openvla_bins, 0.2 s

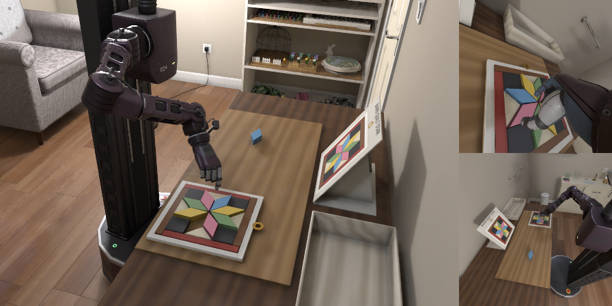R -52 83 1217, -3 86 51, 53 45 -72, 31, tips 13 9 104, 12 69 106, 6 37 62, -8 34 55, -18 32 49. Base. Camera 824, 3 -84 -54

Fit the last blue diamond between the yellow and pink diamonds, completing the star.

148 112 155 130 122 125 99 128 128 128 128 128 128 128 128 128 128 128 128 128 128 129 128 128 128
